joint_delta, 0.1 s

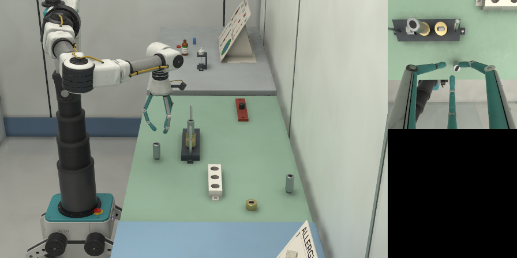R joints 78 73 -83 116 -96 87 -17, 405 -304 125, 0 0 -100, -52 -85 0, 38, tips 0 -25 199, 22 12 199, -22 12 199. Torso joints 401. Base. Camera 522 -2314 1109, 0 90 -44, 100 0 0

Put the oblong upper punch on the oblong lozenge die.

R472536487519482464432499t500500500i500500500m501500500 B500500500
